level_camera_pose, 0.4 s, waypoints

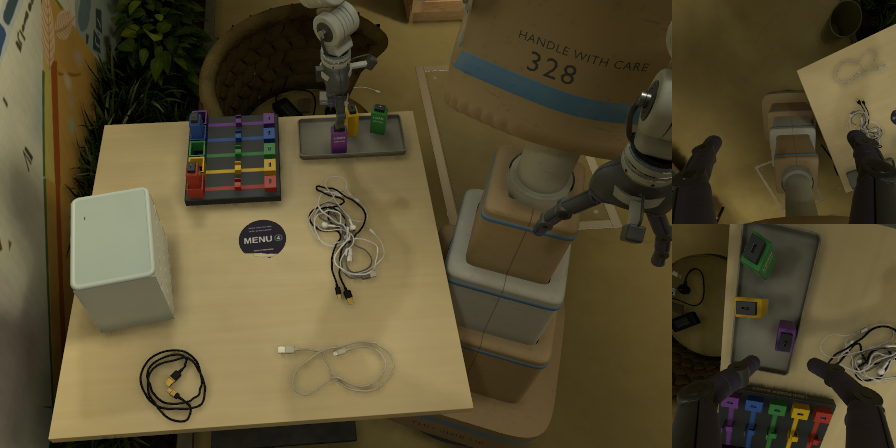R 10 996 992, 0 100 1, 23 1 -97, 49, tips 0 -33 146, 0 32 147. L 343 667 440, 0 100 0, -95 0 30, 126, tips 0 75 146, 0 -74 147. Base. Camera 1124, 1 82 57, 100 -1 0
R503749498500600501523501403049t500500500i500500500 L586667360500600500405500530126t500500500i500500500 B500500500

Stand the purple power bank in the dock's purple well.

R505750498500600500518500402049
